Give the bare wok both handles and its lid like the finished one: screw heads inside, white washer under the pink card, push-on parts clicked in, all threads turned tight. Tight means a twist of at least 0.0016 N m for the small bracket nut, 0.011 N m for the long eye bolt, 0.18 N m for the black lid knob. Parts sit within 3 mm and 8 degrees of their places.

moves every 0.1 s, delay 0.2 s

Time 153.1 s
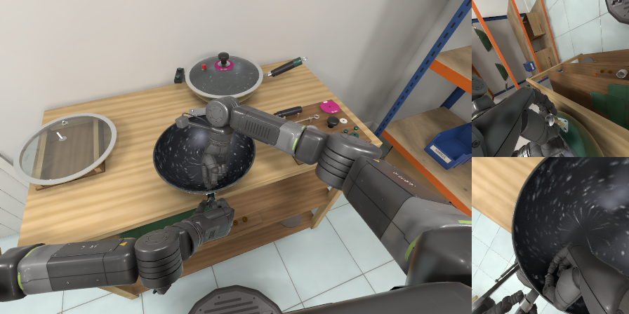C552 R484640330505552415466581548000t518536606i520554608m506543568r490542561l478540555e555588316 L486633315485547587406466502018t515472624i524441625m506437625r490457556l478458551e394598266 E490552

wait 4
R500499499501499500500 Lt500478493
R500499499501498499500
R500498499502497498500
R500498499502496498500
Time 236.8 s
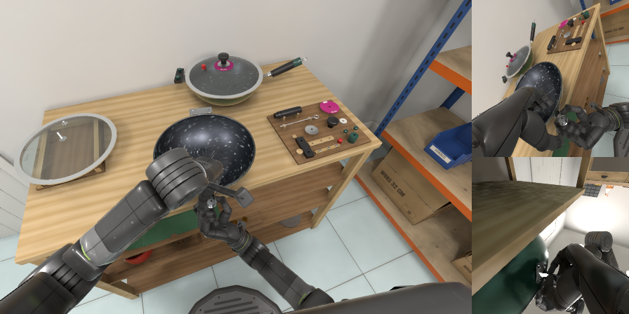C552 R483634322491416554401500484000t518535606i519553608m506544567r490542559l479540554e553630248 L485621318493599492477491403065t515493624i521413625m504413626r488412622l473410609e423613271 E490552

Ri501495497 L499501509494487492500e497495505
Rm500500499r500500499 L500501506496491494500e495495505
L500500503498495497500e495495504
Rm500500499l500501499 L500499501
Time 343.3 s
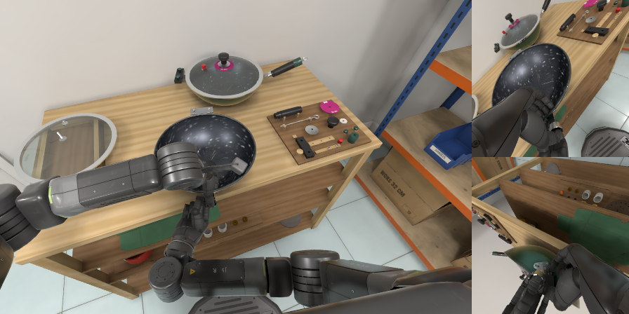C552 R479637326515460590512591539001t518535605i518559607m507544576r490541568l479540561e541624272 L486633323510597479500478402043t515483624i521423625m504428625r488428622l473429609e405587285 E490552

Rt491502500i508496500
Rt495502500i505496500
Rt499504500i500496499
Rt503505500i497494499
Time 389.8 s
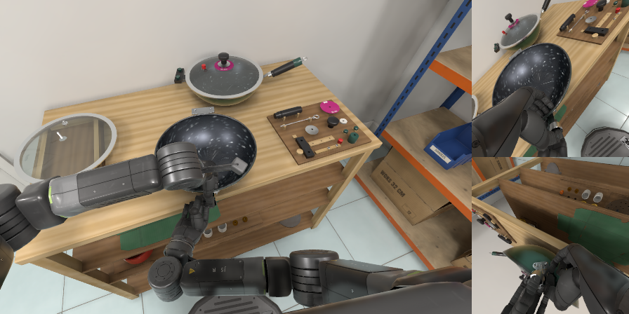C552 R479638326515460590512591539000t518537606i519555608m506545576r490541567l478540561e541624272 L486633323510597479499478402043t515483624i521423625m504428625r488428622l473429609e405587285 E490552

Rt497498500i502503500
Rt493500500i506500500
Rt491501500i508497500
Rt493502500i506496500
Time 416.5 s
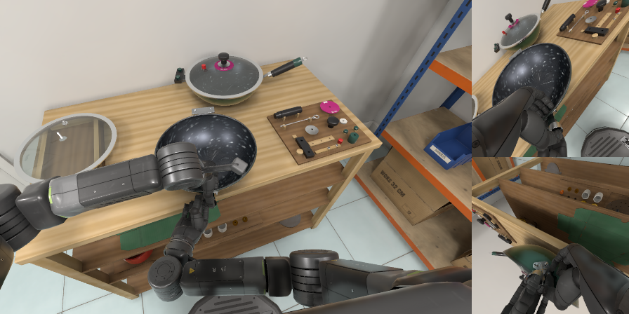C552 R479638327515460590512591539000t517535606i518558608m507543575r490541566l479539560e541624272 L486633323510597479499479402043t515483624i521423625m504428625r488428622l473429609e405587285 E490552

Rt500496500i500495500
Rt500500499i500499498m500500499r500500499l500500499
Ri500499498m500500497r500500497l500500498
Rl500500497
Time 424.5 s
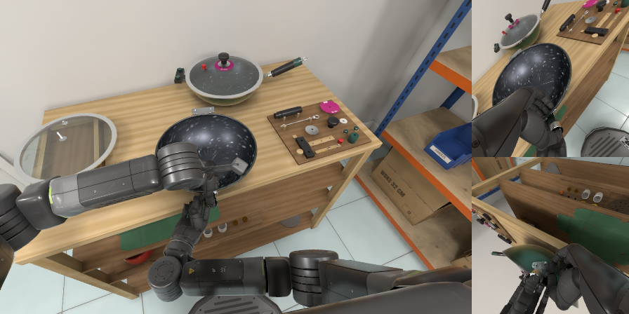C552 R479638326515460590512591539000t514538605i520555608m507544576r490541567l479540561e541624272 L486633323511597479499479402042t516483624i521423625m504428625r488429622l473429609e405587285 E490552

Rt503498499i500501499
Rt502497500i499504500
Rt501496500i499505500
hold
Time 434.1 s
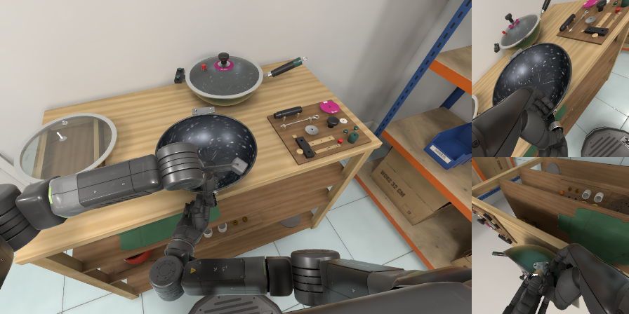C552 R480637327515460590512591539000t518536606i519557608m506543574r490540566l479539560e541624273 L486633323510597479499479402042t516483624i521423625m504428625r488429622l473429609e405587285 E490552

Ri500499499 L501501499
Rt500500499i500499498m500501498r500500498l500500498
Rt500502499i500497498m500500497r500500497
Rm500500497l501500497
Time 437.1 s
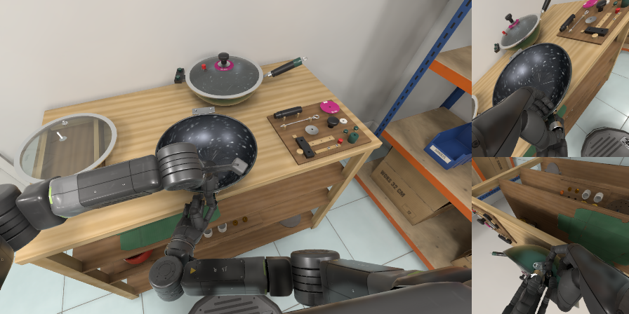C552 R480638327515460590512591539000t509536606i527555607m506544574r490541566l479540559e541624273 L486633323511597479499479402042t516483624i521423625m504428625r488429622l473429609e405587285 E490552

Ri497496499
Rt503502499i497497499
Rt504502499m500500501
Ri497497499r500500501l500500501
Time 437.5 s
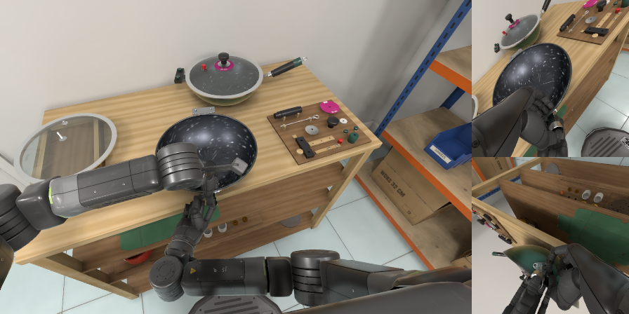C552 R480638327515460590512591539000t511538606i525553608m506544575r490541567l478540560e541624272 L486633323511597479500479402042t516483624i521423625m504428625r488429622l473429609e405587285 E490552

Rt505502499i497497498
Ri497497498
Rt506502498
Ri498496498
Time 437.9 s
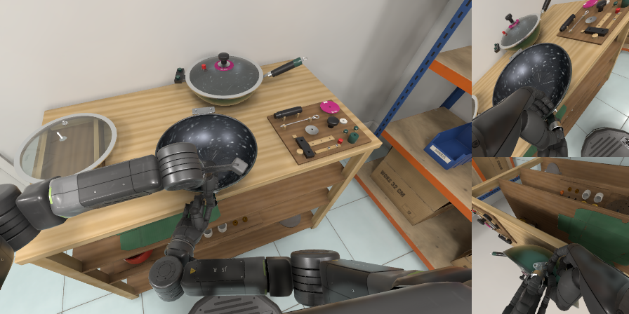C552 R480638327515460590512591539000t513537606i522555609m506544576r490541568l478540561e541624272 L486633323511597479499479402042t516483624i521423625m504428625r488429622l473429609e405587285 E490552

Rt504503498
Rt502499500i499500500
Rt501498500i499503500
Rt501497500i500504500
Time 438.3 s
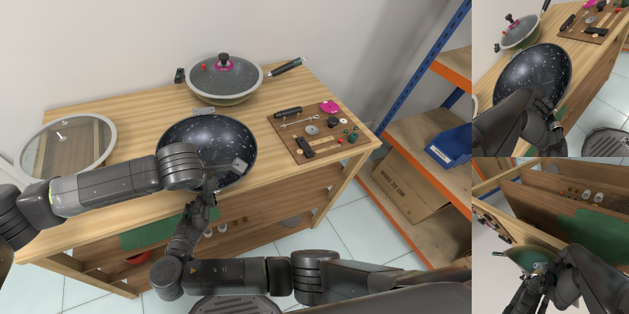C552 R480638327515460590512591539000t518536606i519555608m506544576r490541568l478540561e541624272 L486633323511597479500479402042t516483624i521423625m504428625r488429621l473429609e405587285 E490552

Rt498498500i501504500
Rt494499500i505501500
Rt491501500i507498500
Rt492501500i507497500
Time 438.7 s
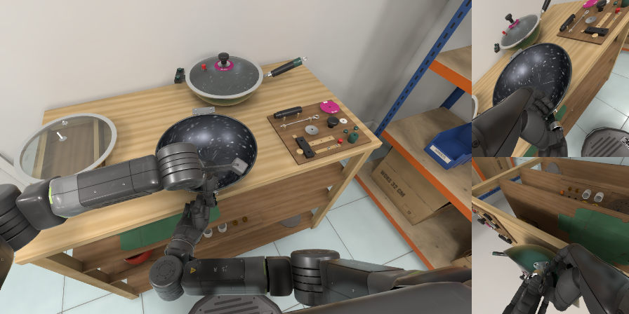C552 R480637327515460590512591539003t516534606i520559608m506544576r490541568l478540561e541624273 L486633323510597479499479402042t516483624i521423625m504428625r488429622l473429609e405587285 E490552

Rt496502500i503496500
Rt501504499i500496499
Rt504506499i497495499
Ri497495499
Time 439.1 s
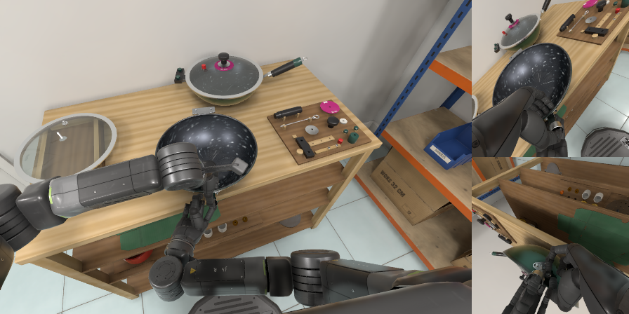C552 R480638327515460590512591539000t509535606i526555607m506544576r490541568l478540561e541624272 L486633323511597479499479402042t516483624i521423625m504428625r488429622l473429609e405587285 E490552

Rt503502500
Ri497497499
Rt504502499
Rt505501499i497498498
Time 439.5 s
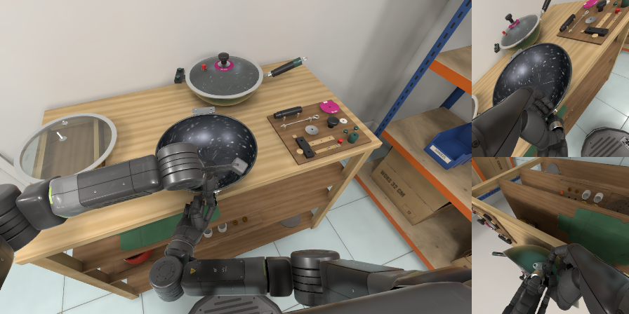C552 R480638327515460590512591539000t511538606i525553608m506544576r490541568l478540561e541624272 L486633323511597479499479402042t516483624i521423625m504428625r488429622l473429609e405587285 E490552

Rt506501499i497497498
Rt506501499i497497498
Rt506501499
Rt506502499
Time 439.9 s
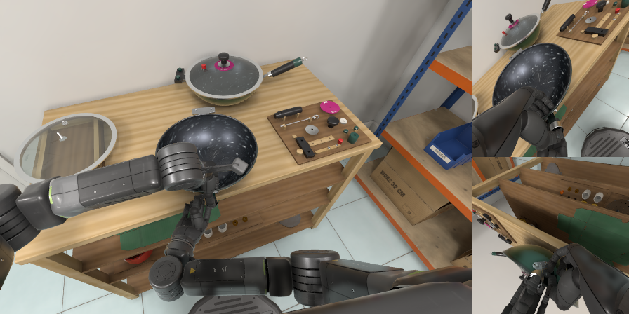C552 R480638327515460590512591539000t513537606i520554608m506544576r490541568l478540561e541624272 L486633323511597479499479402042t516483624i521423625m504428625r488429621l473429609e405587285 E490552

Rt505502499
Rt502501499i500499499
Rt501499499i499503500
Rt501497499i499505500
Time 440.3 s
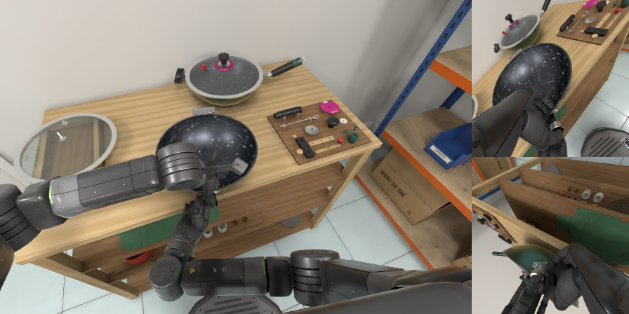C552 R480638327515460590512591539000t518536606i519554608m506544576r490541568l478540561e541624272 L486633323511597479499479402042t516483624i521423625m504428625r488429621l473429609e405587285 E490552

hold
Rt500498500
Rt499499500
Ri501500500
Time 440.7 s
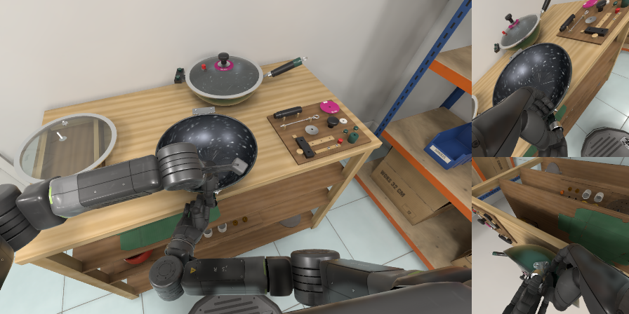C552 R480637327515460590512591539003t519534605i518559608m506544576r490541568l478540561e541624273 L486633323511597479499479402042t516483624i521423625m504428625r488429621l473429609e405587285 E490552

Rt500500501i500501500
Rt499500501i499502500m500500499r500500499
Rt499499501m500499499r500499498l501499499
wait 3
Rt500502500i500497500
Rt500505500i501495500
Ri501495500
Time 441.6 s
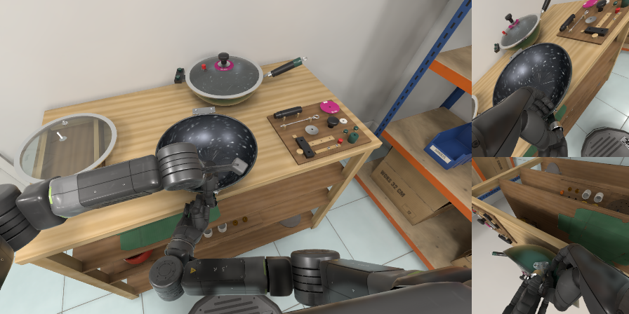C552 R480637327515460590512591539005t517533606i518561608m506543575r490540566l479539560e541624273 L486633323510597479499479402042t516483624i521423625m504428625r488429622l473429609e405587285 E490552

Ri501495500
Rt500497500i500495500
Ri500499499
Rt500500499i500498498m500500498r500501498l500500499
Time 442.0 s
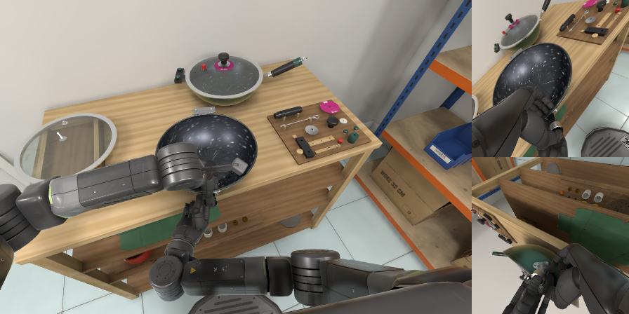C552 R480638327515460590512591539000t517536606i519555609m506543575r490540566l479539560e541624273 L486633323511597479499479402042t516483624i521423625m504428625r488429622l473429609e405587285 E490552

Rm500500497r500500497l500500497
Rt500502499m500500497r500500497
Ri500498499m500500497r500500497l501500498
Rt500501500m500500497r500501498l500501498
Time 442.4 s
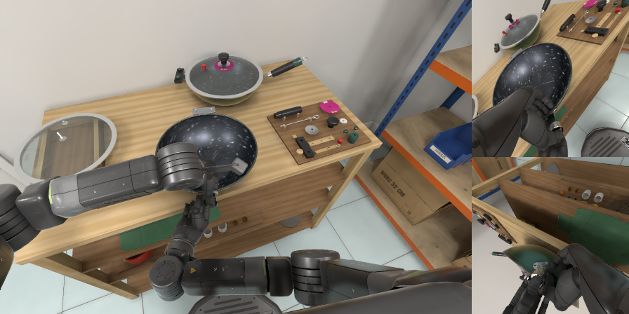C552 R480638327515460590512591539000t517536606i519555608m506543572r490540564l479539558e541624273 L486633323510597479499479402042t516483624i521423625m504428625r488429622l473429609e405587285 E490552

Rr500501498
hold
hold
Rm500501499
hold
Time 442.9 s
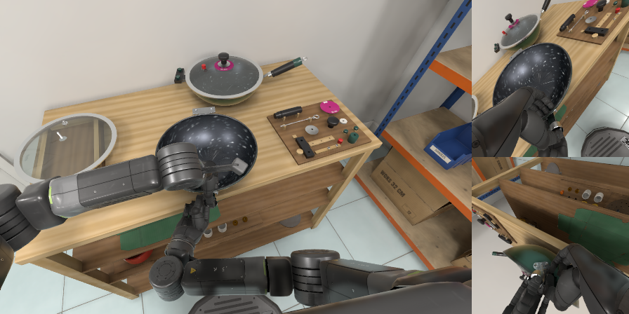C552 R480638327515460590512591539000t517536606i519555608m506544568r490541561l478540555e541624273 L486633323510597479499479402042t516483624i521423625m504428625r488429622l473429609e405587285 E490552

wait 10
Rt500501499i500500499m500500501r500500501l500500501
Rt500498500i500504500m500500502r500500502l500500502
Rt499497500i501505500m500500503r500500503
Rt497498500i504503500m500500503r500500503l500500502
Rt493500500i506499500m500500503l500500502
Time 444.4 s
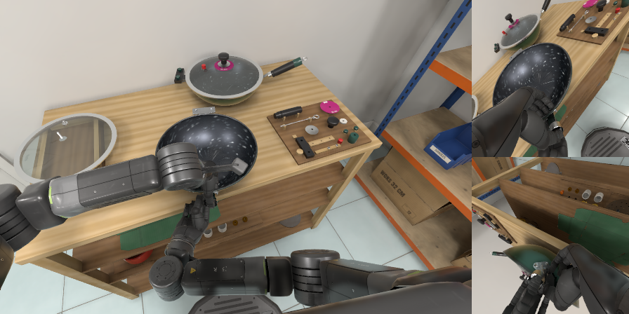C552 R480637327515460590512591539000t517536605i519556607m507544569r490541562l478540556e541624273 L486633323510597479499479402042t516483624i521423625m504428625r488429622l473429609e405587285 E490552

Rt492501500i507497500r500500502
Rt494502500i504496500m500500502l501500502
Rt499503500i501496500
Rt503505500i498495500r500500501
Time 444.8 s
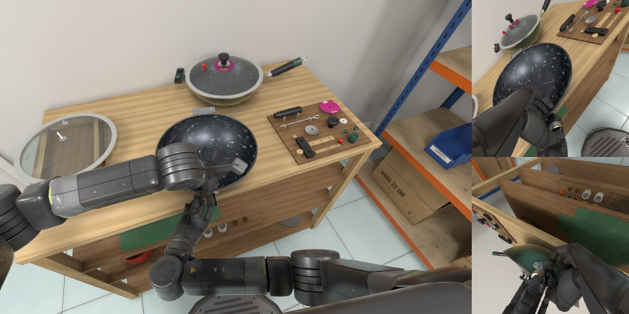C552 R480637327515460590512591539001t511535605i525557607m506544573r490541565l478540559e541624273 L486633323511597479499479402042t516483624i521423625m504428625r488429622l473429609e405587285 E490552

Rt504506499i496495499m500501501r500500501
Rt504503499r500500501
Rl500500501
Rt504502499i498497498r500500501
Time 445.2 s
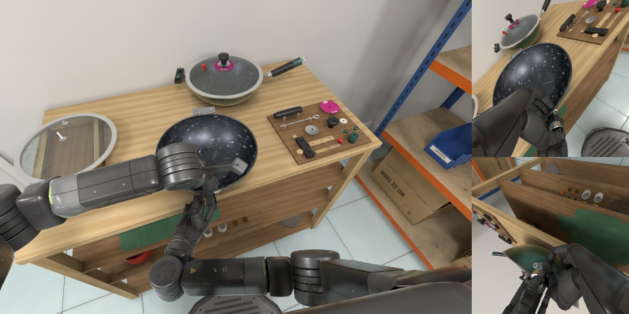C552 R480638327515460590512591539000t511539606i525553607m506544574r490541566l479540560e541624272 L486633323511597479499479402042t516483624i521423625m504428625r488429622l473429609e405587285 E490552

Rt504502499i497497498
Rt505501499m500500501
Rt505501499i497497498
Rt506501499
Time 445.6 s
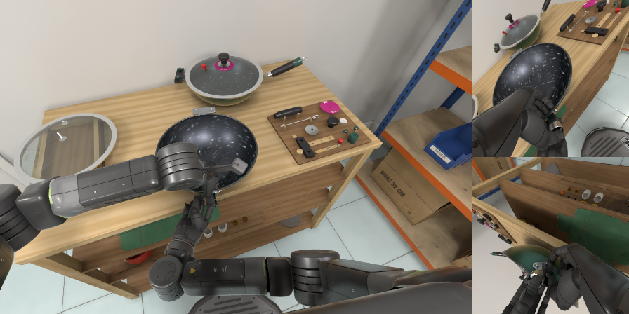C552 R480638327515460590512591539000t512538605i523554608m506545575r490541567l479540561e541624272 L486633323511597479499479402042t516483624i521423625m504428625r488429622l473429609e405587285 E490552

Ri498497498
Rt505502499
Rt503498500i499501500
Rt503497500i499504500
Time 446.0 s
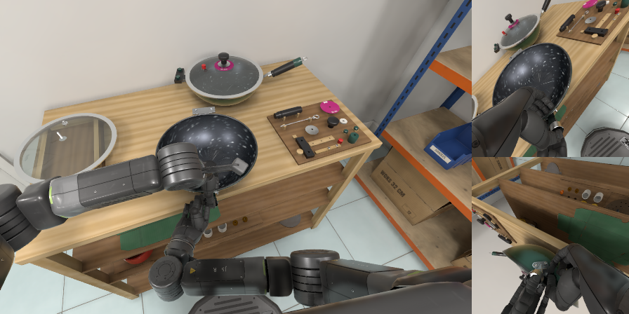C552 R479638327515460590512591539000t515537605i519554608m506545576r490541568l479540561e541624272 L486633323511597479499479402042t516483624i521423625m504428625r488429621l473429609e405587285 E490552

Rt501497500i499505500
Rt498498500i502503500
Rt494500500i505500500
Rt492501500i508498500
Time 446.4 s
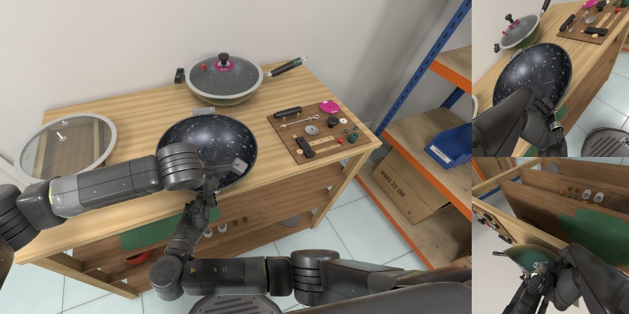C552 R480637327515460590512591539002t518534605i518558608m507545576r490541568l479540561e541624273 L486633323511597479499479402042t516483624i521423625m504428625r488429622l473429609e405587285 E490552

Rt492502500i506497500
Rt497502500i503496500
Rt501504500i499495500
Rt504505499i497494499
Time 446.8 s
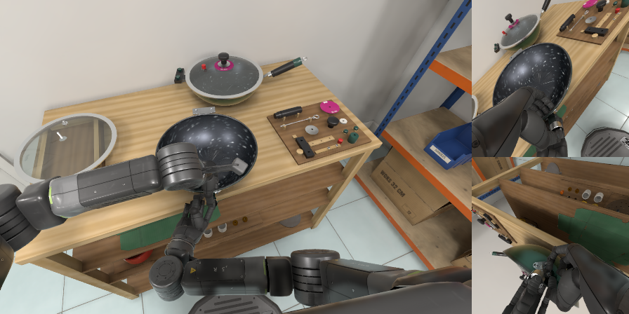C552 R480637327515460590512591539001t510535605i526557607m506545576r490541568l479540561e541624273 L486633323511597479499479402042t516483624i521423625m504428625r488429622l473429609e405587285 E490552

Rt504504499i497496499
Ri497497499
hold
Rt504502499i497497498
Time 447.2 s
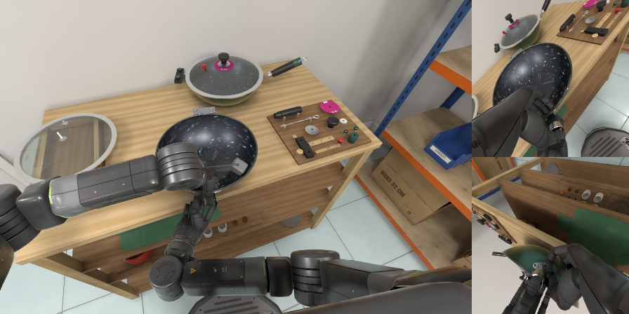C552 R480638327515460590512591539000t511538605i525553608m506545576r490541568l479540561e541624272 L486633323511597479499479402042t516483624i521423625m504428625r488429622l473429609e405587285 E490552

Ri497497498
Rt505501499i497497498
Rt506501499
Rt506501499i498497498
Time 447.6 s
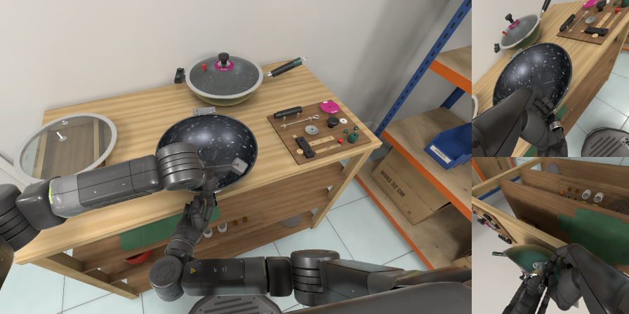C552 R480638327515460590512591539000t512538605i522554608m506545576r490541568l479540561e541624272 L486633323511597479499479402042t516483624i521423625m504428625r488429622l473429609e405587285 E490552

hold
hold
Rt503500499i500500499
Rt502498500i500503500
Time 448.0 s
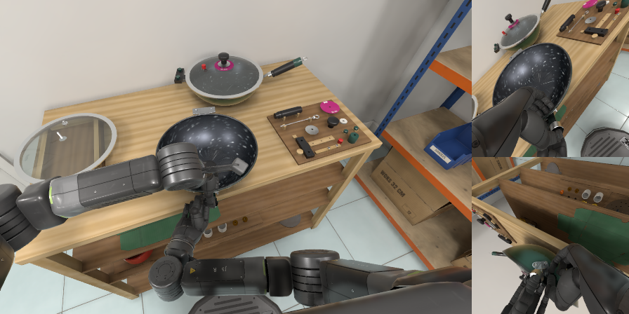C552 R479638327515460590512591539000t515537605i519554608m507545576r490541568l479540561e541624272 L486633323511597479499479402042t516483624i521423625m504428625r488429621l473429609e405587285 E490552

Rt501497500i499505500
hold
Ri500502500
hold
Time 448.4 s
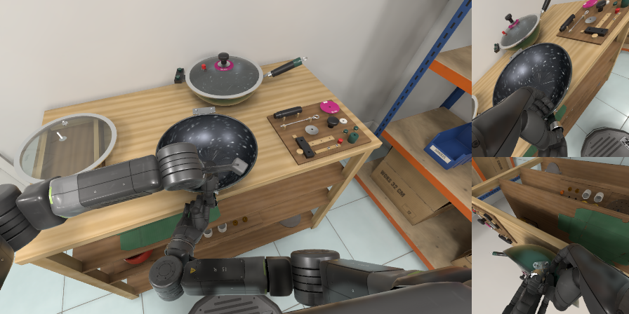C552 R480637327515460590512591539001t518535605i519557608m507545576r490541568l479540561e541624273 L486633323511597479499479402042t516483624i521423625m504428625r488429622l473429609e405587285 E490552

Rt499499500i501500500
Rt500500501i500501500
Rt499499501i499502500m500499499r500500499
Rl500499499
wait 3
Rt500504500i500496500
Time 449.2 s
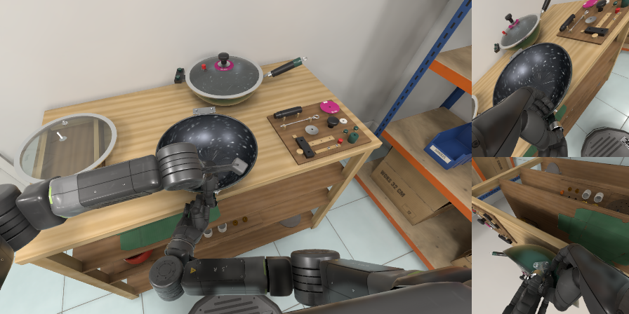C552 R480637327515460590512591539005t517533606i518561608m507544575r490541567l478539560e541624273 L486633323510597479499479402042t516483624i521423625m504428625r488429622l473429609e405587285 E490552

Rt500505500i500495500
Ri500495500
Rt501500500i500495500
Rt500497500i500495500
Rt500498499i500499499
